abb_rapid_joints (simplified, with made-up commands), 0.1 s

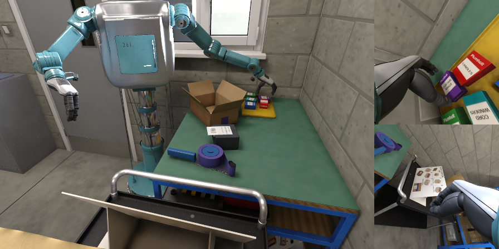R joints 45 36 -41 93 49 -53 -14, 584 -182 1092, 35 -3 -94, 66 71 22, 0, tips 15 41 124, 22 51 125, 5 50 125. L joints -36 36 58 57 30 -39 13, -30 802 895, -25 7 -97, -29 -96 0, 81, tips 15 1 125, 21 -95 126, 4 -95 126. Torso joints 473. Base. Camera 1249 176 1409, -87 6 -49, 8 100 -3
T_ROB_R: MoveAbsJ [44.9,35.9,-41.4,92.6,48.7,-52.9,-14.3], v10, fine, tool0;
T_ROB_R: g_MoveTo 0.0;
T_ROB_R: Set_thumb [14.7,40.6,124.4];
T_ROB_R: Set_index [21.6,50.6,125.5];
T_ROB_R: Set_middle [4.5,49.7,125.2];
T_ROB_L: MoveAbsJ [-36.1,36.3,57.9,57.1,29.6,-38.5,13.4], v10, fine, tool0;
T_ROB_L: g_MoveTo 80.9;
T_ROB_L: Set_thumb [15.2,1.1,124.7];
T_ROB_L: Set_index [21.4,-94.8,125.5];
T_ROB_L: Set_middle [4.2,-94.8,125.7];
Set_torso [473.0];
Set_base [0.0,0.0,0.0];

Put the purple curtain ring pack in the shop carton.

T_ROB_R: Set_thumb [15.5,43.4,123.8];
T_ROB_R: Set_index [21.2,47.9,124.5];
T_ROB_R: Set_middle [4.6,49.3,124.6];
T_ROB_L: MoveAbsJ [-35.0,36.4,57.0,54.7,29.7,-36.7,12.6], v100, fine, tool0;
T_ROB_L: g_MoveTo 83.9;
T_ROB_L: Set_thumb [15.3,2.1,124.6];
T_ROB_L: Set_index [21.3,-96.4,125.5];
T_ROB_L: Set_middle [4.2,-95.8,125.6];
Set_base [-0.1,0.0,0.0];
